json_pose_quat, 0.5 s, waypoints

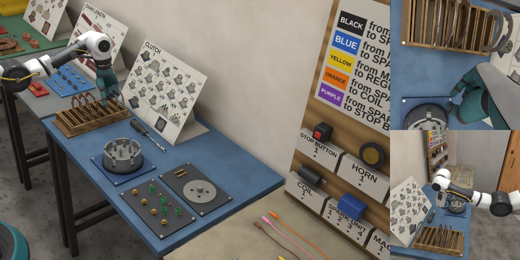R 557 -387 1024, -33 -60 -73, 48 56 -67, 3, tips 15 34 124, 16 60 125, 6 44 74, -10 40 66, -22 39 59. Base. Camera -190 -1542 1852, 61 56 -57, 71 -70 7
{"arm": {"position": [0.557, -0.387, 1.024], "rotation": [0.065, -0.301, -0.880, 0.361], "gripper": 0.003, "thumb": [0.015, 0.034, 0.124], "index": [0.016, 0.060, 0.125], "middle": [0.006, 0.044, 0.074], "ring": [-0.010, 0.040, 0.066], "little": [-0.022, 0.039, 0.059]}, "base": [0.000, 0.000, 0.000]}

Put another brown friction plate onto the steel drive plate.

{"arm": {"position": [0.564, -0.336, 1.032], "rotation": [0.146, -0.556, -0.805, 0.148], "thumb": [0.016, 0.033, 0.124], "index": [0.015, 0.060, 0.125], "middle": [0.006, 0.044, 0.073], "ring": [-0.010, 0.041, 0.065], "little": [-0.021, 0.039, 0.059]}}
